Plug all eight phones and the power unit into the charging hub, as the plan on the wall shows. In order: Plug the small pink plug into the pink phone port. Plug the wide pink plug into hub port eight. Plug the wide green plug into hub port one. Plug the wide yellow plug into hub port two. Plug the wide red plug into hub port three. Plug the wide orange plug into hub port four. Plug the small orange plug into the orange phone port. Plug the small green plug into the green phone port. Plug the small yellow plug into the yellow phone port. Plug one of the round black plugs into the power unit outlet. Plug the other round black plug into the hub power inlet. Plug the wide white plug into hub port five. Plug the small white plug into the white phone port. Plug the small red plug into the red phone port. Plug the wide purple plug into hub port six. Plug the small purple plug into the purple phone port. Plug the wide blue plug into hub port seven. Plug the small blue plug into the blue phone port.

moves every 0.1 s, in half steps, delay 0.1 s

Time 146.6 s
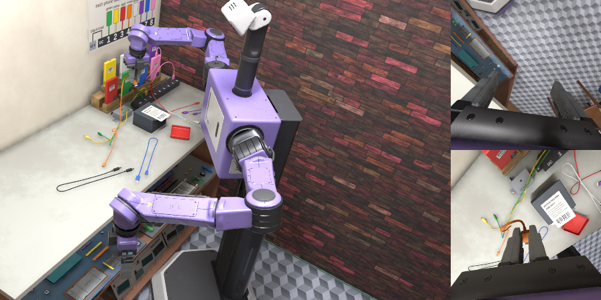C537 R442744671495600507585500552015e520698705 L474760448500600500524500403094e556687442

hold
hold
hold
hold
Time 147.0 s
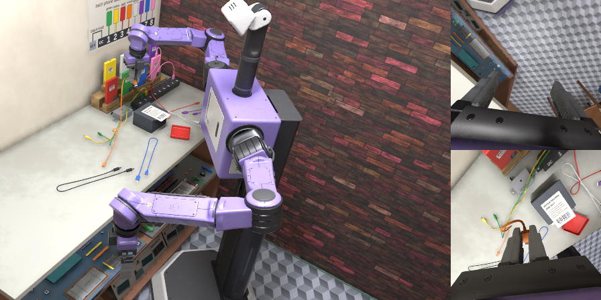C537 R442744671495600507585500552015e520698705 L474760448500600500524500403094e556687442

hold
R512512525
R527526552502500498500
R549544590509496493500
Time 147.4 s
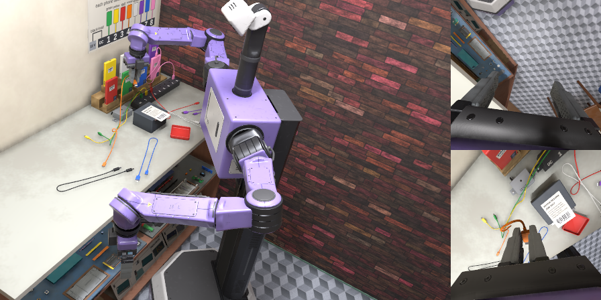C537 R443744672495600507585500552015e520698705 L474760448500600500524500403094e556687442

R565556616521490488500
R579564631536486478500e566466494
R585568635548482471500
R589566630561480468500
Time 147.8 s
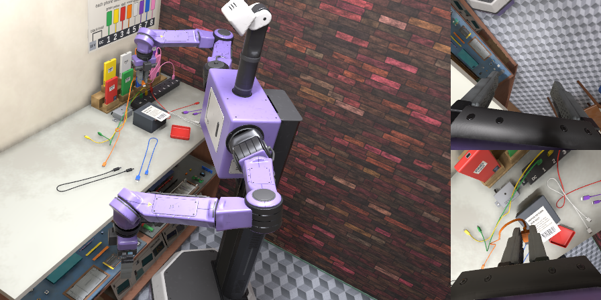C537 R451752687500599515583492555015e531695705 L474759448500600500524500403094e556687442

R588562624571480469500
R587558616580480476500
R584552605583478488500
R575548593579474507500
